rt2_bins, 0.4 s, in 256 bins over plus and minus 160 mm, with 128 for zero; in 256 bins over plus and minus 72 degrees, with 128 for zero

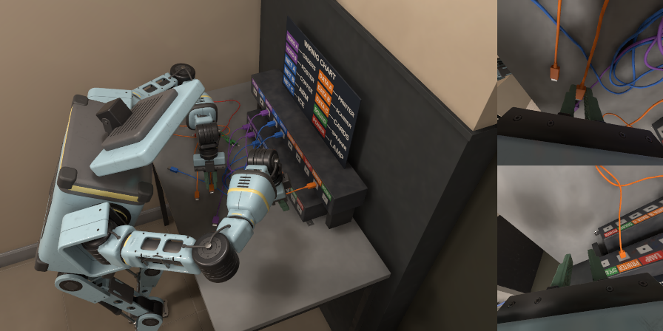R 573 -126 234, 34 1 -94, 1 100 2, 30. L 360 123 52, 0 -35 -94, 100 -2 1, 16. Base. Camera 337 -1015 1388, 9 67 -74, 99 -13 1

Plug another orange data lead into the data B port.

0 128 128 128 128 128 128 186 168 127 162 128 128 176 255 128 128 128
